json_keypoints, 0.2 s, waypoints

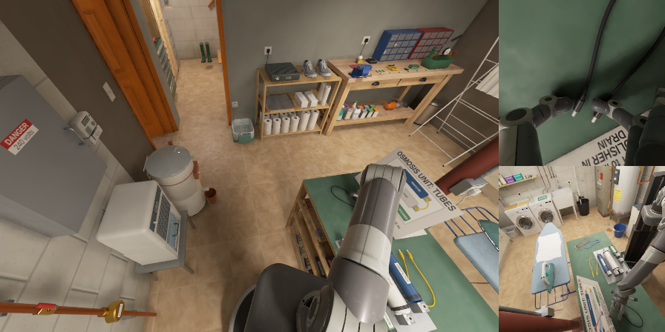R 692 -274 7, 8 -5 -100, 98 -17 9, 30, tips 0 -28 158, 30 125 157, 0 25 160, -30 124 157. Base. Camera 13 182 997, 61 21 -76, 33 -95 0
{"arm": {"points": [681.9, -268.3, 126.0, 667.1, -269.8, 4.4, 715.9, -278.1, 8.7], "thumb": [0.0, -27.5, 157.8], "index": [30.3, 124.5, 157.1], "middle": [0.0, 25.4, 160.3], "ring": [-30.3, 124.4, 156.9]}, "base": [0.0, 0.0, 0.000]}

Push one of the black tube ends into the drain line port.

{"arm": {"points": [682.0, -268.3, 126.1, 670.2, -270.3, 4.7, 713.0, -277.6, 8.5], "thumb": [0.0, -20.5, 157.8], "index": [30.3, 124.7, 157.5], "middle": [0.0, 20.4, 160.3], "ring": [-30.3, 125.2, 156.8]}, "base": [0.1, 0.0, 0.000]}
